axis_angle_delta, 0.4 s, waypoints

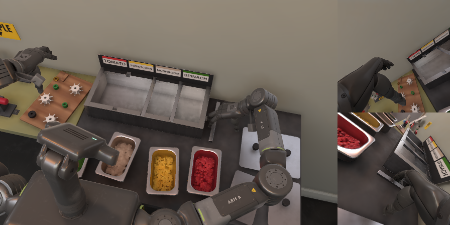R 550 -343 17, 0 0 -100, 4 100 0, 90, tips 14 -6 125, 23 99 125, 7 99 126, -10 41 66, -21 39 59. L 433 248 313, 26 0 -97, -97 0 -26, 96, tips 15 12 123, 21 -106 124, 4 -106 125, -13 -107 122, -28 -104 102. Base. Camera -112 -269 1077, 53 12 -84, 22 -97 1

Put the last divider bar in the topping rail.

right position: 0.0 -0.3 -0.1; rotation: 0.11 -0.12 -0.99 0.5; gripper: 8.8; thumb: 0.0 0.0 0.0; index: 0.0 -0.3 0.0; middle: -0.1 -0.2 0.0; ring: 0.0 0.0 0.0; little: 0.1 0.0 0.0
left position: 0.0 0.0 0.0; rotation: 0.09 0.99 0.07 0.6
base: 0.0 0.0 0.0
